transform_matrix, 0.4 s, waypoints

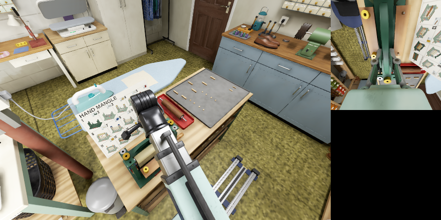R 142 499 234, 0 0 -100, -2 100 0, 16. Base. Head 50 50. Camera 5 230 778, 41 49 -77, 77 -64 0
matrix: -1.000 -0.019 0.001 0.142 -0.019 1.000 -0.002 0.499 -0.001 -0.002 -1.000 0.234; gripper: 0.016
base: 0.000 0.000 0.000
head: 0.874 0.874

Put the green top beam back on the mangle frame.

matrix: -1.000 -0.019 0.001 0.142 -0.019 1.000 -0.002 0.498 -0.001 -0.002 -1.000 0.225; gripper: 0.000
